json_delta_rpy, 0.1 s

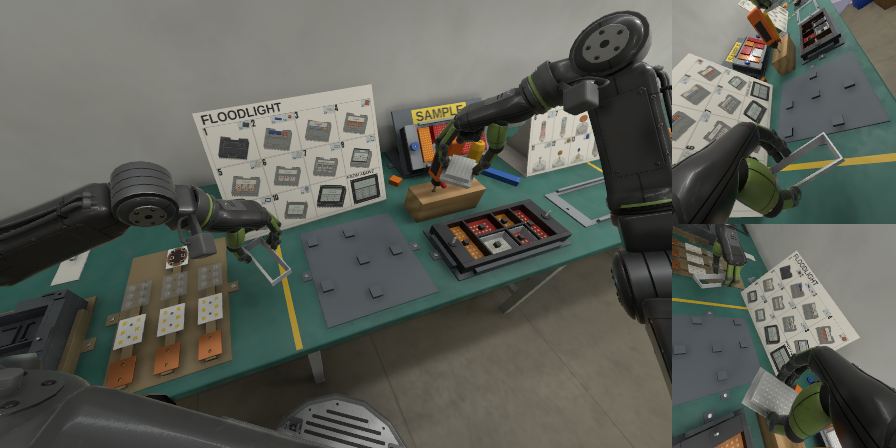R 550 -129 220, 0 0 -100, 29 96 0, 41, tips 15 18 124, 24 73 125, 7 75 125, -10 42 56, -22 42 51. L 362 228 96, -1 -1 -100, -82 58 0, 39, tips 15 -20 124, 23 -74 125, 6 -74 125, -10 -43 56, -22 -42 51. Base. Head 12 48. Camera 100 17 507, 65 14 -75, 21 -98 0

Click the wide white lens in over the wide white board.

{"right": {"grip": 0.27}, "left": {"grip": 0.25}, "base": {"forward": 3.1, "left": -9.0, "turn_left": -2.8}}
